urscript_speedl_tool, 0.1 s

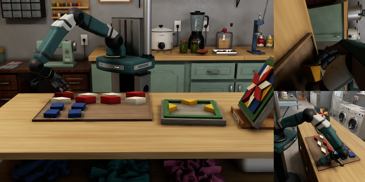R -393 477 1669, 62 78 0, 0 0 100, 47, tips 15 16 125, 24 78 126, 6 78 125. Base. Camera 506, 0 27 96, 100 1 0

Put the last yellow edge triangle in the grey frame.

speedl(in_tool([0.000, 0.000, 0.000, 0.00, 0.00, 0.00]), a=5)
rq_move(128)
set_thumb([0.000, 0.000, 0.000])
set_index([0.000, 0.000, 0.000])
set_middle([0.000, 0.000, 0.000])
set_base([0.000, 0.000, 0.00])
